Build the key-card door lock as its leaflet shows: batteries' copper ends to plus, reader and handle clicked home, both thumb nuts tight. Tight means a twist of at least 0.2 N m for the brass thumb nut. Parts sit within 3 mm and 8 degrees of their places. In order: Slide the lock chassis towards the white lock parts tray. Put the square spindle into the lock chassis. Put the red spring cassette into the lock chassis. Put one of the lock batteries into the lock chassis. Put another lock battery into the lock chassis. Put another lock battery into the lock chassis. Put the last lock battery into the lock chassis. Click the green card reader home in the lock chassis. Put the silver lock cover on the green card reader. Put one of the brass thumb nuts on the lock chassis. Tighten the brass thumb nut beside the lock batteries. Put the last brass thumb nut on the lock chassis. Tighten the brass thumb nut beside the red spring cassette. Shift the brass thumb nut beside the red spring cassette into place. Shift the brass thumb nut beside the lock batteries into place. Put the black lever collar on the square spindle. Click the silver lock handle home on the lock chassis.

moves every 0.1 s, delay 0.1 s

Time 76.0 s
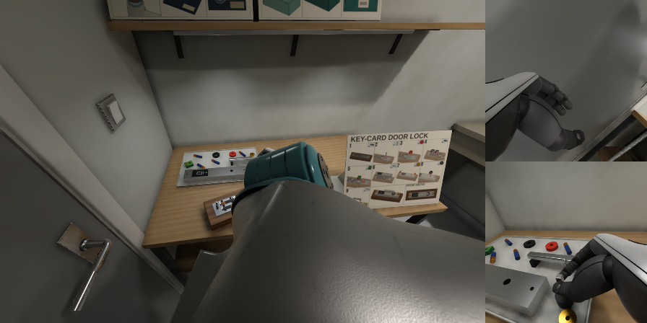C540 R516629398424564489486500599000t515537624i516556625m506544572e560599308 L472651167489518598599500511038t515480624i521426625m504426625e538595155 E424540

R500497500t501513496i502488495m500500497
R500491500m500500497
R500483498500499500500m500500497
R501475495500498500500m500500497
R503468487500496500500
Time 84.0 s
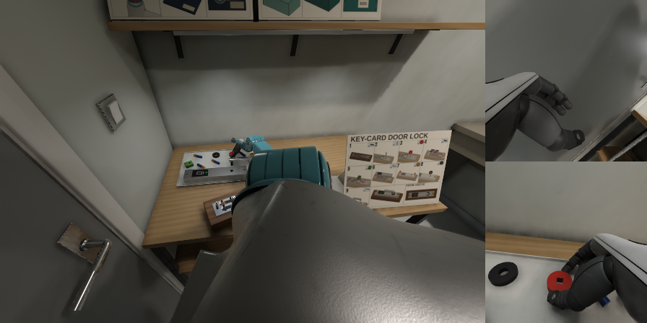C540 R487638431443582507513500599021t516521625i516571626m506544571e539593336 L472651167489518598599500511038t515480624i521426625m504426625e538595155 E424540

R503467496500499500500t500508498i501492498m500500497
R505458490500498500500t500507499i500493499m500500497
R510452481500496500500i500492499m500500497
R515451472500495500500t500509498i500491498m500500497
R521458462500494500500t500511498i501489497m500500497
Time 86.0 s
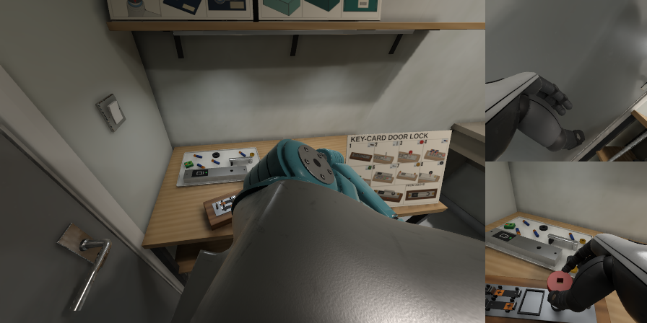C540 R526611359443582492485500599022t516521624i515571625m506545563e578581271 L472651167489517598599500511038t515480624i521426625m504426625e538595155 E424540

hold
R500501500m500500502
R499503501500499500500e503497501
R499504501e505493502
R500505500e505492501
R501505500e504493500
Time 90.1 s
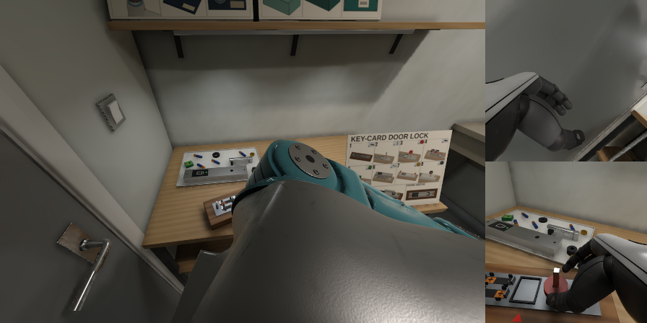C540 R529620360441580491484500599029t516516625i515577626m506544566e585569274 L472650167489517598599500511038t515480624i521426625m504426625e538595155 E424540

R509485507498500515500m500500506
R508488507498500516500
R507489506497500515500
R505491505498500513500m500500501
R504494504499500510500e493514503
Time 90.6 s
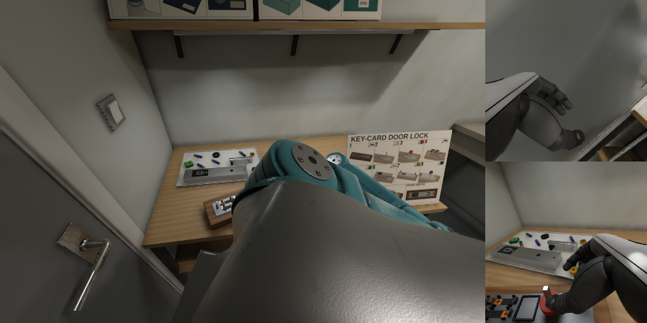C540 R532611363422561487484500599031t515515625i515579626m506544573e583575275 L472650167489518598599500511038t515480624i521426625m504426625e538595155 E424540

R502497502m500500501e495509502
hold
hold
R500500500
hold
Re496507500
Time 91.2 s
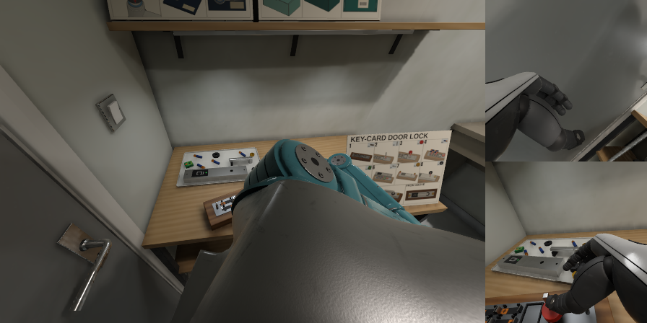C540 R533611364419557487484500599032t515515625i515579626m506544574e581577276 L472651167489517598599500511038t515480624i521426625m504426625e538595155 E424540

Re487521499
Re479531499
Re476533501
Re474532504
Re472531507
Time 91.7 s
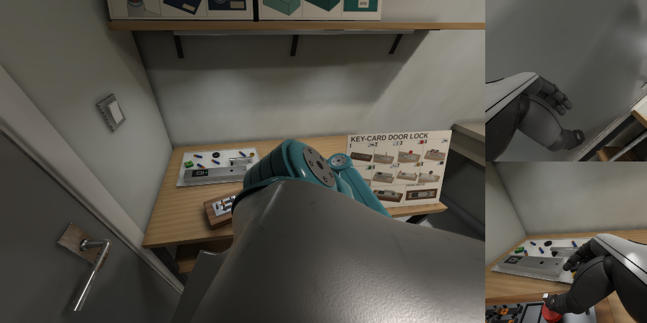C540 R533610364419557487484500599032t515515625i515579626m506544574e571591275 L472650167489518598599500511038t515480624i521426625m504426625e538595155 E424540

Re470529510
Re470527513
Re469525515
Re475519514
hold
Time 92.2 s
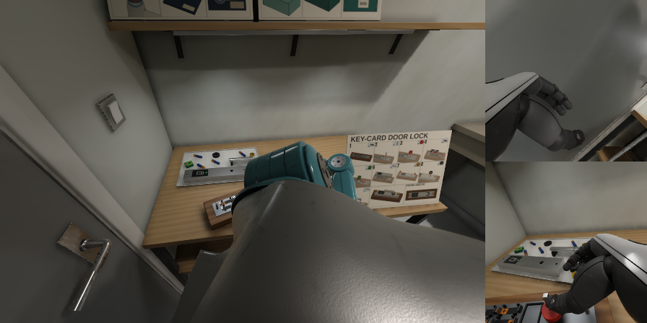C540 R533610364419557487484500599032t515515625i515579626m506544574e556605281 L472651167489517598599500511038t515480624i521426625m504426625e538595155 E424540

hold
hold
hold
R488499509500503500500t500501500i500499500
R475499519500506500500t500507500i500493500
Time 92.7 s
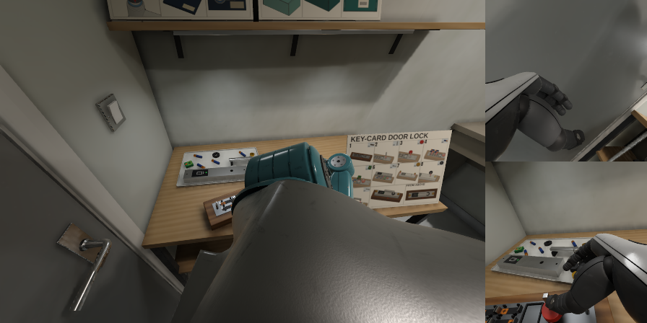C540 R531610365419557488486500599031t515515625i515579626m506544574e555606282 L472651167489517598599501511038t515480624i521426625m504426625e538595155 E424540

R462499529500509499500t500512500i500488500e479512514
R453499535500511499500t500502500i500498500e473514519
R448498539500512499500t500507499i500493499m500500499e470513523
R448499539500512498500t500502500m499500500e468511525
R448500540500513498500t500504500e463510526
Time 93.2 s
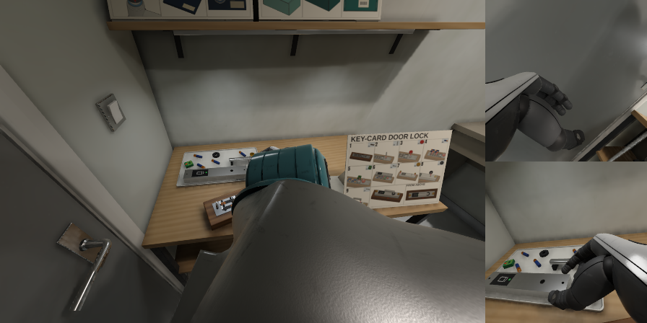C540 R507610383419559503504501600017t515524624i515569625m506544574e541612292 L472651167489517598599500511038t515480624i521426625m504426625e538595155 E424540

R447503540500513498500t500501500i499500500e457509525
R447509539500514498500t500505499i500496499m500500499
R448515538500514498500t500502500i500499500m501500500
R452525535500515498500t500503500i501497500
R458534530500514498500t500507499i501494499m500500498
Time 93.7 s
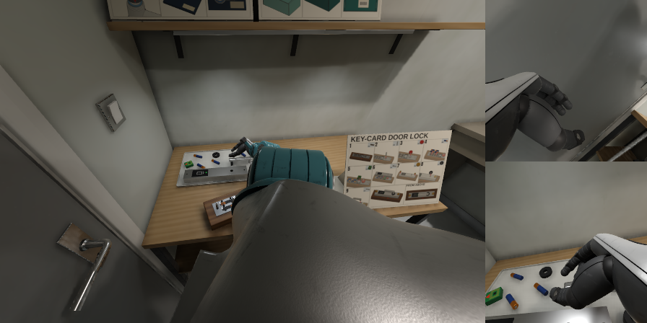C540 R483614402423561519525501597012t515528624i515566625m506543573e517615303 L472651167489517598599500511038t515480624i521426625m504426625e538595155 E424540

R469537520500511498500t500501500i499500500m500500501
R481533512500508498500t499498500
R492521505500505499500i499504501
R497509501
Rt500499500
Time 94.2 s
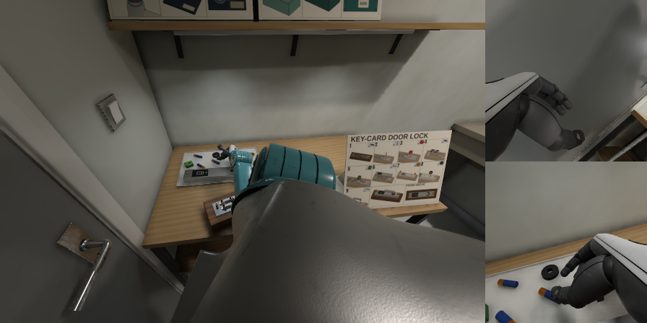C540 R472629411428563530539500592012t515527624i515566625m507543574e505614302 L472651167489518598599500511038t515480624i521426625m504426625e538595155 E424540

hold
hold
hold
R497504501500504500500
R492508502500508500500
R488512503500509500500
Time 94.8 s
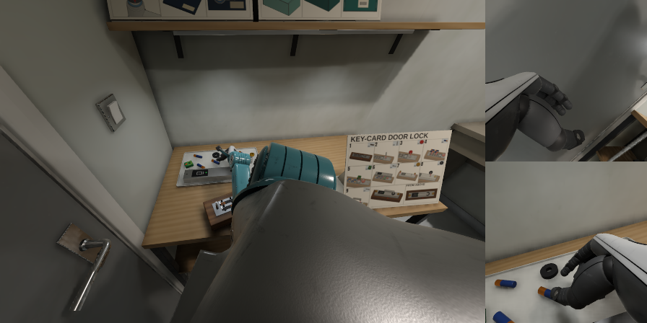C540 R471630411430563534544500590012t515527624i515566625m507543574e501613301 L472651167489518598599501511038t515480624i521426625m504426625e538595155 E424540

R487514503499508499500
R488514504
R489513505500502500500
R491512505
R493512504
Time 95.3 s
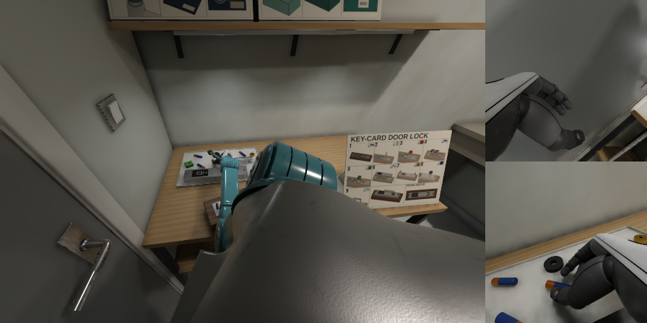C540 R465637414433563539551500586012t515527624i515566625m507543574e493611301 L472651167489517598599500511038t515480624i521426625m504426625e538595155 E424540

R496508503
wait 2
Rt500502500i500497500
Rt499504500i500495500
hold
Rt499504500i500495500
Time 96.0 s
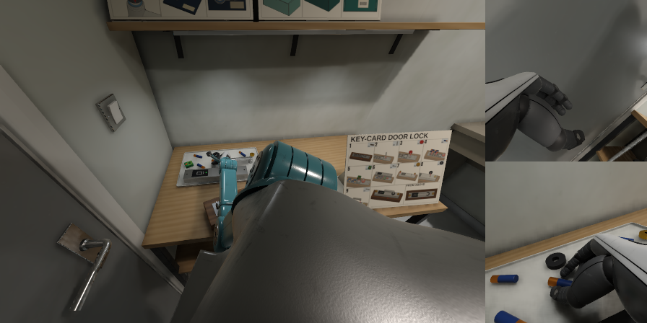C540 R464639414433563539551500586008t516530624i515563625m507543574e493611302 L472651167489517598599500511038t515480624i521426625m504426625e538595155 E424540

Rt499504500i500495500
Rt499504500i500495500
Rt500504500i501494500
Rt499502499i500497499
Rt500506498i501493497m500500498
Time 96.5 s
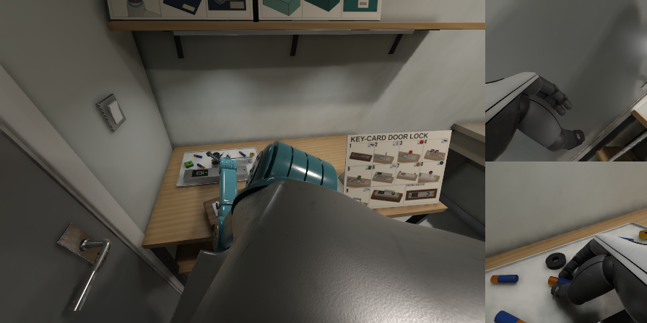C540 R464639414433563539551500586004t516532625i516559626m507543574e493611302 L472651167489517598599500511038t515480624i521426625m504426625e538595155 E424540

Rt500511497i502489496m500500497
R499499500t500512496i502489496
R500491500t500512496m500500497
R500481498501500500500t500510497i501491497m500500497
R500476489505497502500t501506498i501494498m500500497
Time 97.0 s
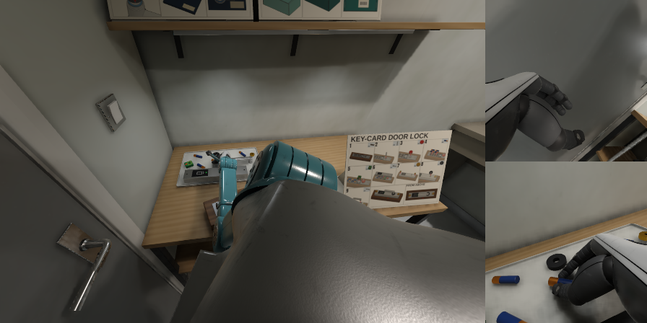C540 R464635414433563539551500586002t515534624i516557625m507544570e492611301 L472651167489518598599500511038t515480624i521426625m504426625e538595154 E424540

R501478477509492503500t501505499i500495499m500500497e529512478
R505481465513487504500m500500497e562517474
R508483457513482503500t502507498i501493498m500500497e585513475
R514483456510478500500t502509498i501492497m500500497
R519482459507476496500t502510497i502491496m500500497
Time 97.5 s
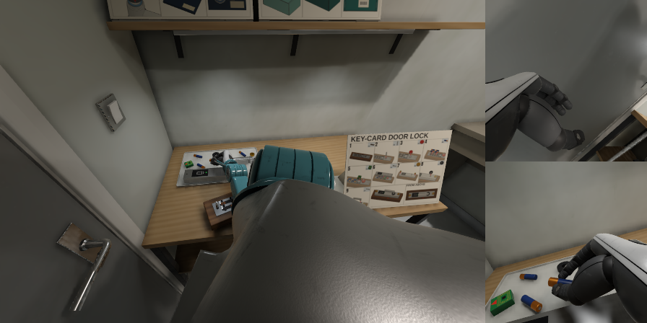C540 R468624394421554530525483595002t515533624i516557625m507544566e522616290 L472650167489517598599500511038t515480624i521426625m504426625e538595155 E424540

R524482464503476492500t502511497i502490497
R526484468499477489500t502512496i502489496m500501498
R526487469495478488500
R525491467492479488500m500501499e570451520
R523495458491479491500e562448511
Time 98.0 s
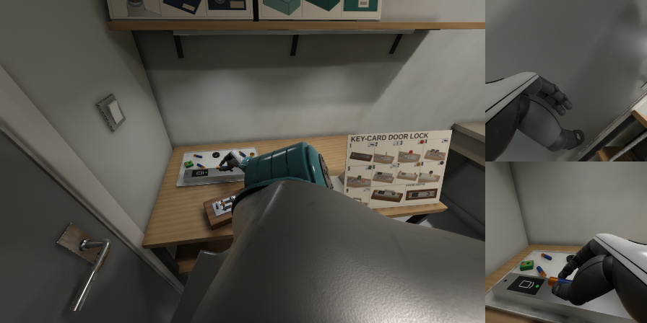C540 R480618377427568500488487598002t516534624i516557625m507545563e562600296 L472651167489517598599500511038t515480624i521426625m504426625e538595155 E424540

R519499449490480495500e549453498
R512505443491482500500e537460488
R505511442492485504500e526469481
R501514451494489506500
R498513464496493506500
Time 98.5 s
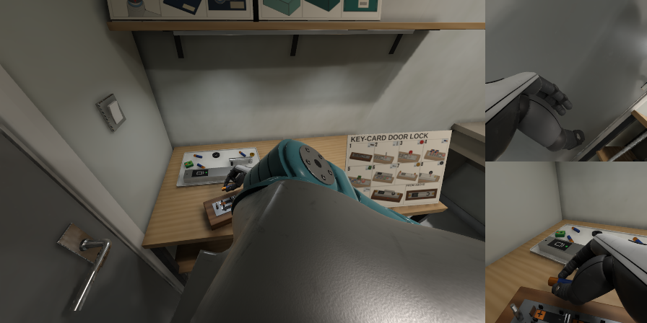C540 R486622349431566471461499592002t516534624i516557625m507545563e579583290 L472651167489517598599501511038t515480624i521426625m504426625e537595155 E424540

R498509481
R499503494499498501500t502510497i501491497
Rt501506498i500495498
Rt501505499i500496499m500500501
Rm500499502
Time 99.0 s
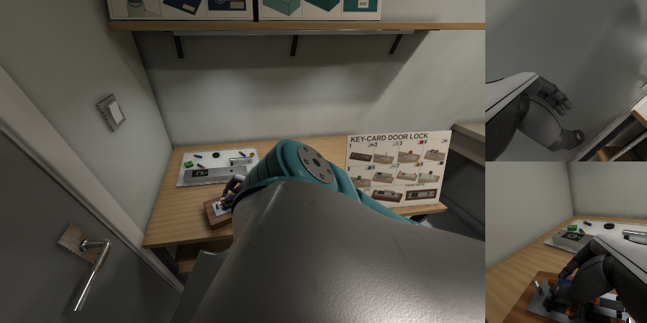C540 R485624344430564467457500590003t516533624i516558625m507545563e579582287 L472651167489518598599501511038t515480624i521426625m504426625e538595155 E424540

R500501500499500501500
R501503501
R501504501500500501500
R500505501500500501500
R500506500
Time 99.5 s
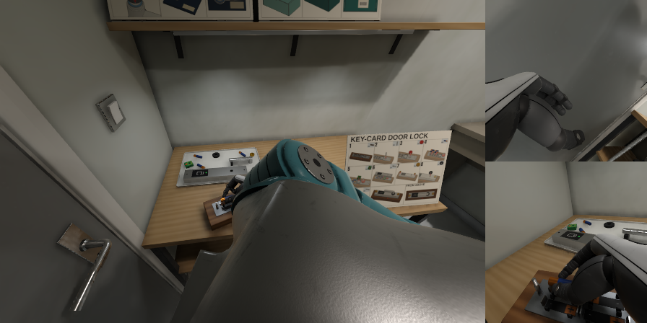C540 R485626344429562466457500590003t516534624i516558626m507544565e579583287 L472651167489517598599500511038t515480624i521426625m504426625e538595155 E424540

R500506500
R500505500
R500505500
R500505500
R500506500
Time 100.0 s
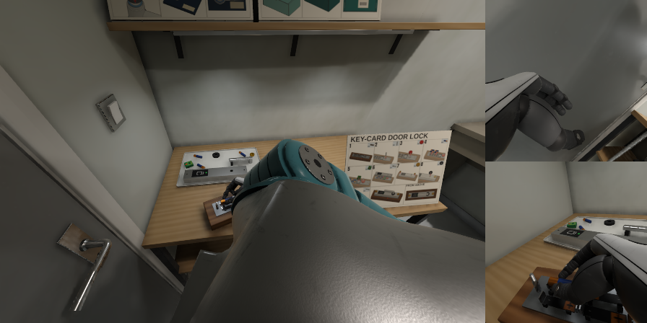C540 R485628344429562466457500590003t516534624i516558626m507544565e578585287 L472651167489518598599500511038t515480624i521426625m504426625e538595155 E424540

R500505500
hold
hold
Rt501504499m500500501
R500502500t500501500i500498500m500500501
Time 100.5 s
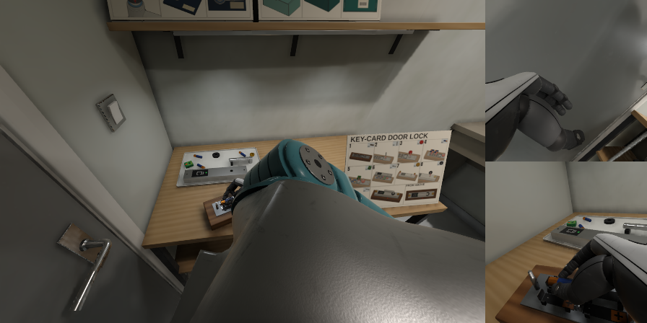C540 R485629344429562466457500590003t517533624i516558626m507544565e577585287 L472651167489517598599500511038t515480624i521426625m504426625e538595155 E424540

R500501500t500499500i500501500m500500499
R501499500i500502500m500500499
R502492500t500498500i500503500
R502484503t500497500i500503500
R497481514500504499500t499496500i499505500m500500502
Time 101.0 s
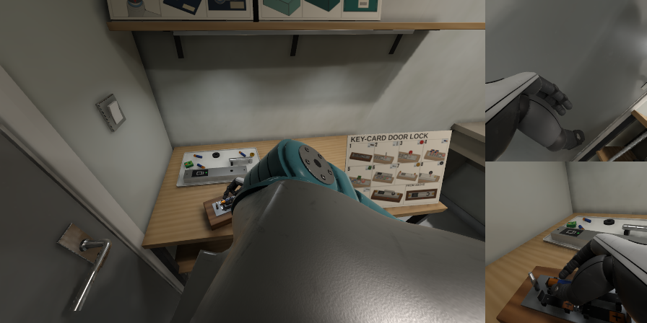C540 R486626345429562466457500590006t517531624i516561626m507544565e579583287 L472651167489517598599500511038t515480624i521426625m504426625e538595155 E424540

R490483527501507498500t499498500m500499505
R481489540502511496500m500500504e484520525
R475495548502513495500t499500500e470534526
R473498552502515495500m499500502
R472498553501516495500
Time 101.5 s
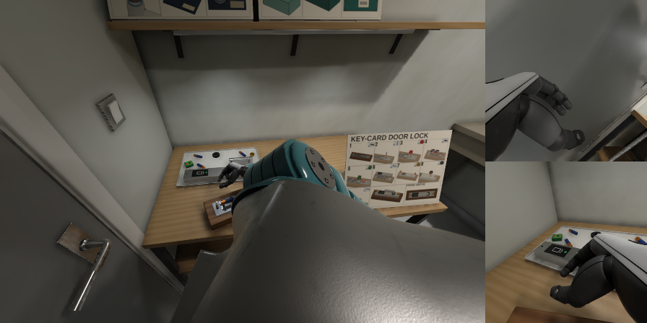C540 R476621365429567481475500597011t516529624i515565626m507544569e569594300 L472651167489518598599500511038t515480624i521426625m504426625e538595155 E424540

R472498553501516494500m499500502
R472498553501516494500m500500502
R472499553501515494500m500500502
R471500553500515494500m500500502
R471502553500516493500m500500502
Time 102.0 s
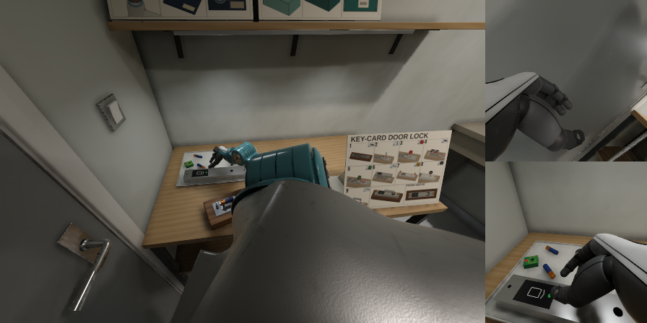C540 R460621397434575502505501600010t515529624i515565626m506543572e543604318 L472651167489517598599501511038t515480624i521426625m504426625e538595155 E424540

R471504553500516493500m500500502
R471507551500516493500
R473511548499515494500
R478514538499512495500
R485515527500509496500
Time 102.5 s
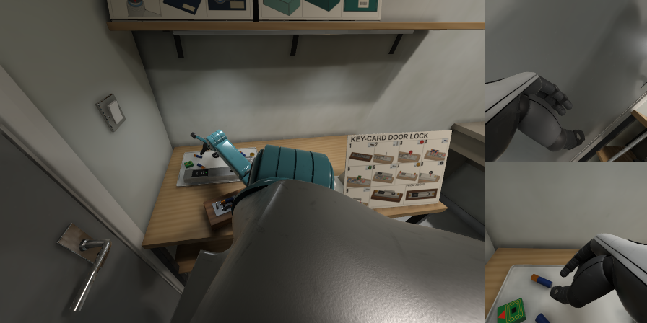C540 R448625420443581516528501596010t515529624i515565626m506543574e515600333 L472651167489517598599500511038t515480624i521426625m504426625e538595155 E424540

R492511513500505498500
R497506504500502499500
hold
R499501499
hold
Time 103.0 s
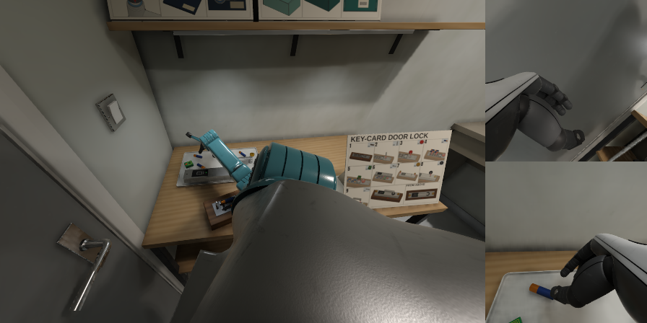C540 R446628423446582518532500595010t515529624i515565626m506543574e510599334 L472651167489517598599501511038t515480624i521426625m504426625e538595155 E424540

hold
R492507502500499500500t500499500i500501500
R484515504500498500500
R484519505500498500500
R489518504t500499500
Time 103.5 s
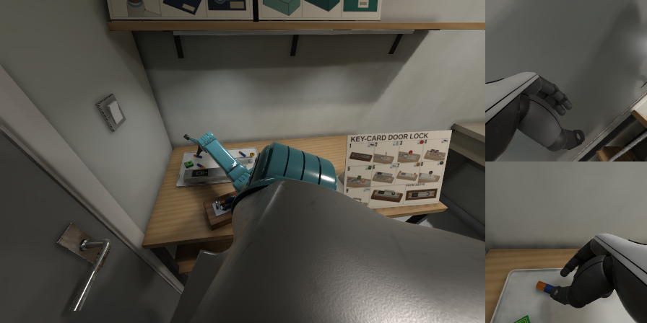C540 R441633424445582517530500595012t515528624i515566626m506543574e506598335 L472651167489518598599500511038t515480624i521426625m504426625e538595155 E424540

R492517503
R493516502
R495510501
hold
hold
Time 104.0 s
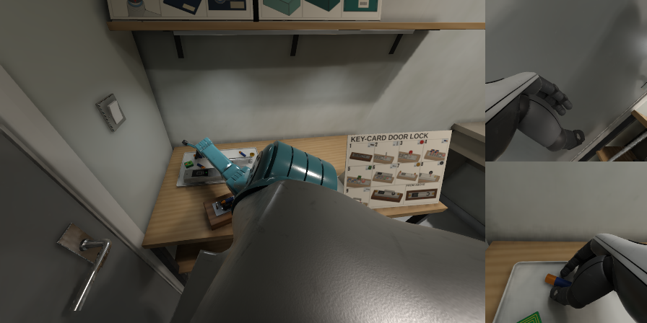C540 R438639425445582517530500595012t516528624i515566625m506543574e502597335 L472651167489517598599500511038t515480624i521426625m504426625e538595155 E424540

Ri500500499
hold
Rt500505500i501494500
Ri500496500
Rt499505500i500496500
Rt499505500i500494500
Rt499505500
Rt499505500i501495500
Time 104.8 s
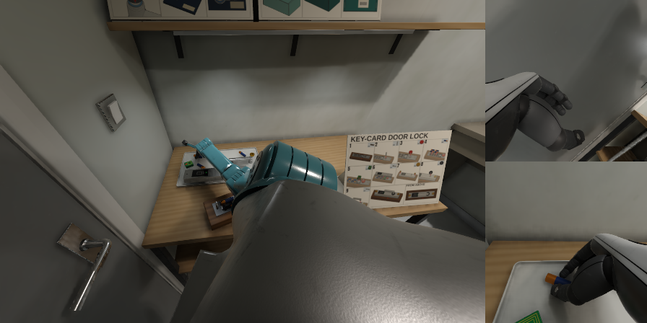C540 R438639425445582517530500595004t516533625i516560626m506543574e502597335 L472651167489517598599500511038t515480624i521426625m504426625e538595155 E424540

Rt499503499
Rt500507497i501493497m500500499
Rt500512496i501489496m500500497
Rt500511496i501490496
R500496500t500507498i501495498m500500497
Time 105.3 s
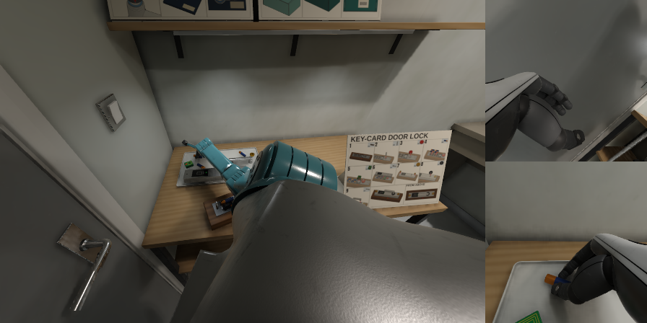C540 R438639425445582517530500595002t516534624i516558625m506543572e502597335 L472651167489517598599500511038t515480624i521426625m504426625e538595155 E424540

R500487500t500506498i501496498m500500497
R502476498500499500500i501496499m500500497e511500503
R507468492500497500500t500505499m500500497e520502503
R516466482500493500500m500500497
R525469470500489500500t501506499i501493498
